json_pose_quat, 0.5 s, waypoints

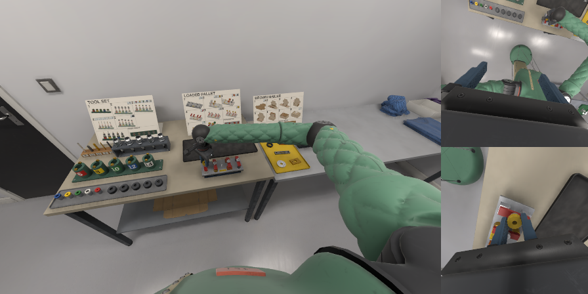R 666 -17 93, 0 0 -100, 82 58 0, 28. L 420 263 870, 0 0 -100, 0 -100 0, 110. Base. Head -10 45. Camera 143 -11 740, 69 -12 -71, -17 -98 0
{"right": {"position": [0.666, -0.017, 0.093], "rotation": [0.001, -0.459, -0.889, 0.000], "gripper": 0.028}, "left": {"position": [0.420, 0.263, 0.870], "rotation": [0.002, 1.000, 0.000, 0.000], "gripper": 0.110}, "base": [0.000, 0.000, 0.000], "head": [-0.175, 0.784]}

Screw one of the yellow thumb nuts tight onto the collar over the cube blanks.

{"right": {"position": [0.665, -0.017, 0.093], "rotation": [0.001, -0.710, -0.704, 0.000], "gripper": 0.000}, "left": {"position": [0.419, 0.263, 0.870]}, "base": [0.000, 0.000, -0.001]}
